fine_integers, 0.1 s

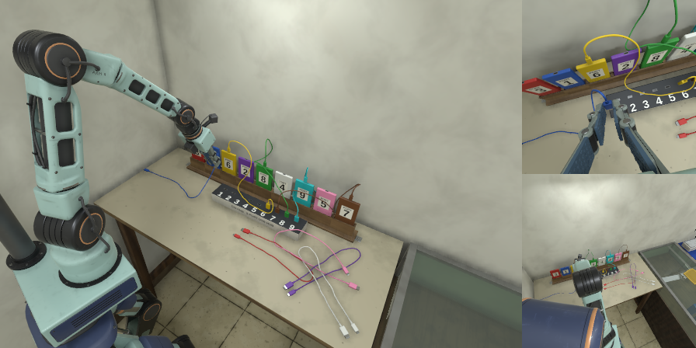R 524 109 200, 45 9 -89, 21 -98 0, 15. Base. Camera -19 -635 865, 57 53 -62, 70 -72 3
52407,10936,20005,-29916,-3260,-7224,1481,0,0,0

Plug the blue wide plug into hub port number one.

52914,10503,17840,-29362,-3266,-8662,1,5,-7,0
